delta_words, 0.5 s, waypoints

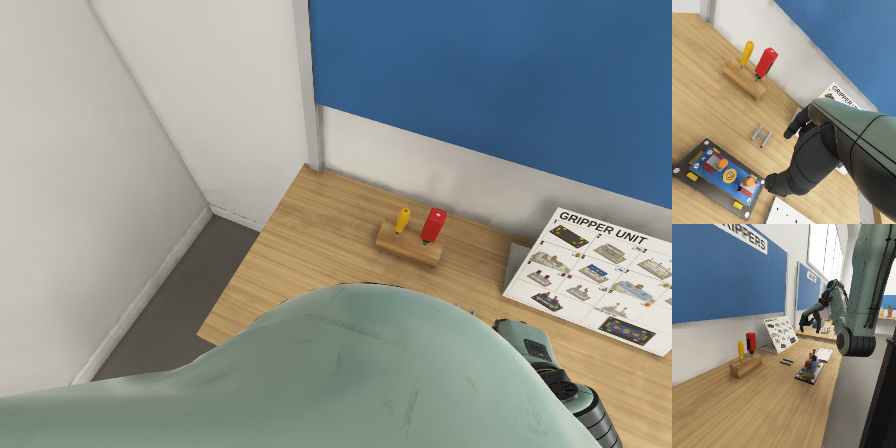R 308 689 100, 1 100 -7, 35 7 93, 47, tips 20 11 149, 19 102 150, 8 52 90, -13 48 80. Base. Camera 942, 0 86 51, 100 0 0

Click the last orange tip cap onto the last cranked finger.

done
